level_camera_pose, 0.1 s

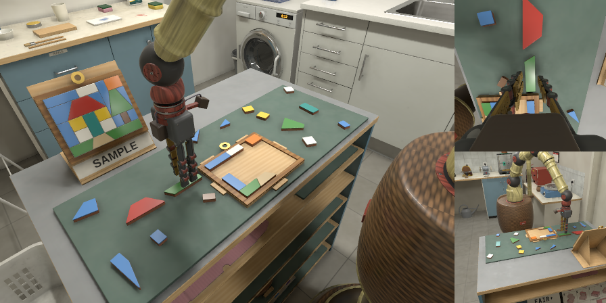R -130 486 519, 0 100 0, -68 0 73, 36. Camera 545, -2 63 77, 100 4 0
R468622380500600500432500573036

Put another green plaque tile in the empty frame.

R467624380
